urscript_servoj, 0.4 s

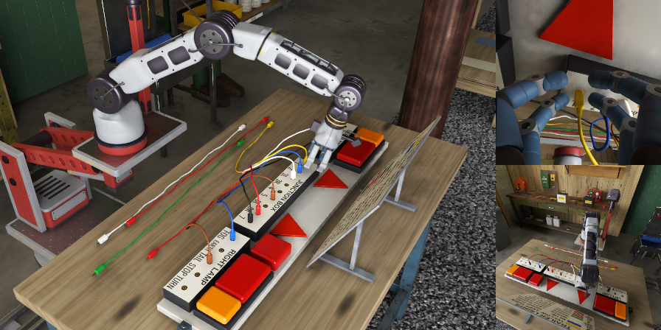R joints -14 52 60 -2 85 85, 933 150 920, -28 -10 -96, 34 -94 0, 19, tips 18 -18 131, 18 18 131, -18 20 146, -18 -20 147. Torso joints 353. Base. Camera 1449 -960 1807, -45 67 -60, 83 56 1
servoj([-0.2447, 0.9081, 1.0430, -0.0311, 1.4881, 1.4749])
rq_move(216)
set_thumb([0.018, -0.018, 0.131])
set_index([0.018, 0.018, 0.131])
set_middle([-0.018, 0.020, 0.146])
set_ring([-0.018, -0.020, 0.147])
set_torso([0.353])
set_base([0.000, 0.000, 0.0000])

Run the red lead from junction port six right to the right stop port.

servoj([-0.1658, 0.6775, 1.2560, 0.1058, 1.2681, 1.4354])
set_middle([-0.018, 0.019, 0.146])
